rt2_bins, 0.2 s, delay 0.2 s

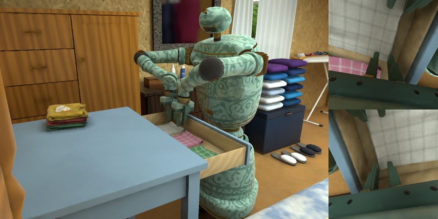R 364 -89 756, 4 10 -99, 100 -1 4, 20. L 369 14 754, 5 -10 -99, -100 0 -5, 20. Base. Camera 1048 1002 1204, -48 -82 -30, -86 51 -1

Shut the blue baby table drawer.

0 129 128 139 129 128 128 209 129 128 140 128 128 128 208 128 128 128
